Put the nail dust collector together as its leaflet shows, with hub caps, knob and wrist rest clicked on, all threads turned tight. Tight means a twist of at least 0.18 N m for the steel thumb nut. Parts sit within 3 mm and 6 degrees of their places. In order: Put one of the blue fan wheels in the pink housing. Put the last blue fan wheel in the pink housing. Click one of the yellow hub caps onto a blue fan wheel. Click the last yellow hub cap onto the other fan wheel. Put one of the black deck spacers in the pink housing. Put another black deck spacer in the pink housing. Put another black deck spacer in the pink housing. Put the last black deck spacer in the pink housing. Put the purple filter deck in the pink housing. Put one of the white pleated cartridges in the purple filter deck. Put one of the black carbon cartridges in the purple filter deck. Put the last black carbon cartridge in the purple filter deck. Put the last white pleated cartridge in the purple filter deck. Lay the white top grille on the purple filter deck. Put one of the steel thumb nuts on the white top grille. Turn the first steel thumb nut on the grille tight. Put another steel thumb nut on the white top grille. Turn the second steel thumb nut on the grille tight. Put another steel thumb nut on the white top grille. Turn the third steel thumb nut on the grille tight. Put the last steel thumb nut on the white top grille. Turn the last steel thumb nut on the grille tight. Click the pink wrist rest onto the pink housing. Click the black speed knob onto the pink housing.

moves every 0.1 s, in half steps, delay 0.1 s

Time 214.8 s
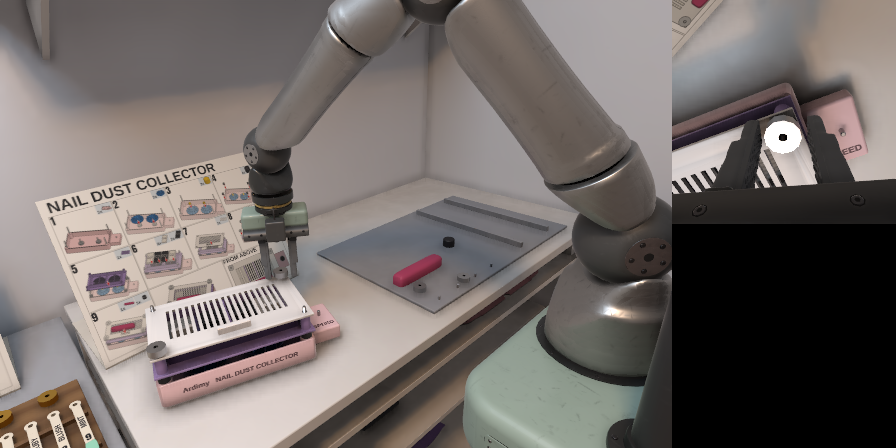C523 R469599428500600501594500534035e529485388

R500500500500390500500
R500500500500390500500e511496526
R500500500499390499500
R500500500499392499500
R500500500500392500500
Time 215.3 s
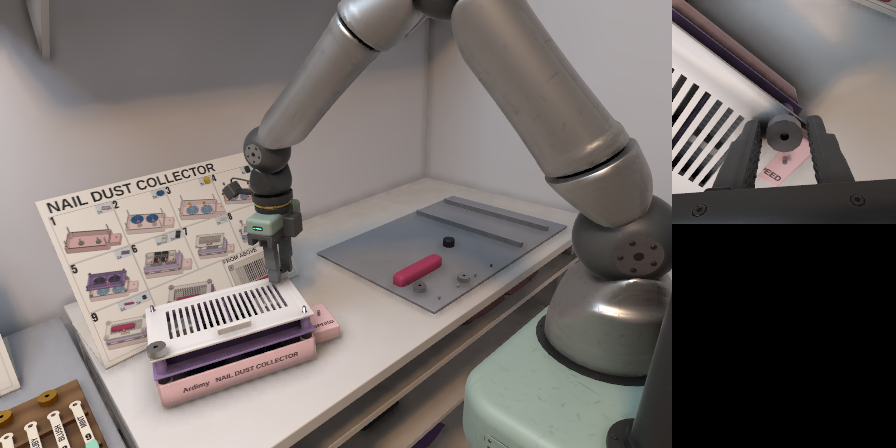C523 R469599428500600500517500599035e533484396

R500500500500390500500
R500500500500390500500
R500500500500392500500
R500500500500390500500
R500500500500390500500
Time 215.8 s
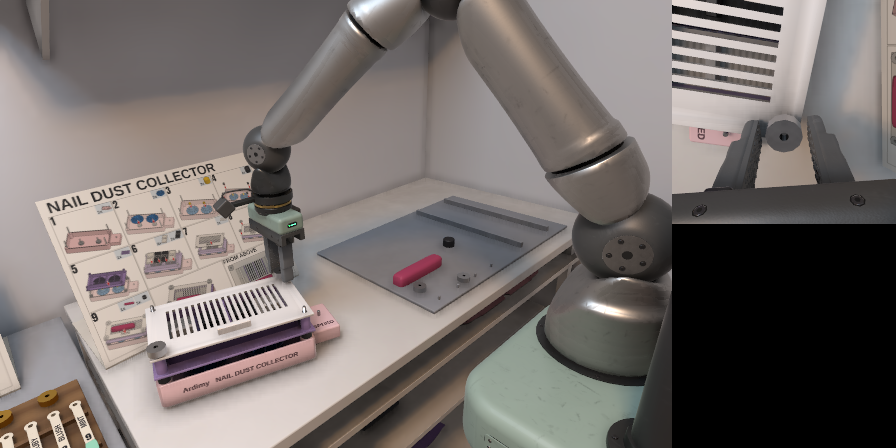C523 R469599428500600500422500563035e536484404

R500500500500392500500e509502524
R501500499500390500500
R500502500500390500500
R501502501500390500500
R500500500500392500500
